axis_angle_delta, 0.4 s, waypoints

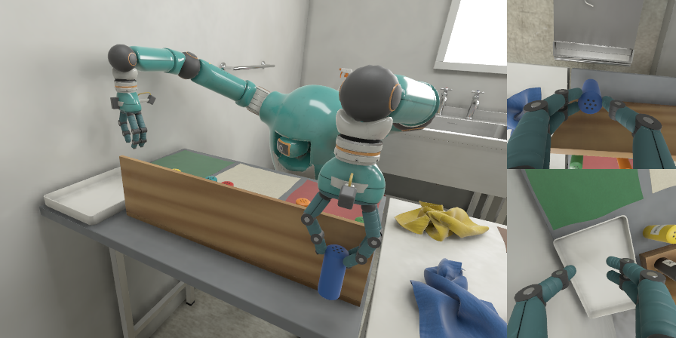R 638 -243 142, -2 -1 -100, -2 100 -1, 44, tips 0 -31 146, 12 29 147, -12 30 147. L 642 455 143, 8 2 -100, 33 -94 1, 27, tips 0 22 145, 12 -21 146, -12 -23 147. Base. Camera 1008 612 425, -68 -63 -38, -70 72 5

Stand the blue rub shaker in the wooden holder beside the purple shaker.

right position: 0.0 0.0 0.0; gripper: 4.4; thumb: 0.0 0.0 0.0; index: 0.0 0.0 0.0; middle: 0.0 -0.1 0.0
left position: -0.3 -0.3 7.4; rotation: 0.16 -0.41 0.90 8.9; gripper: 1.2; thumb: 0.0 -1.2 -0.4; index: 0.0 0.7 -0.2; middle: 0.0 1.0 -0.3
base: 0.0 0.0 0.0
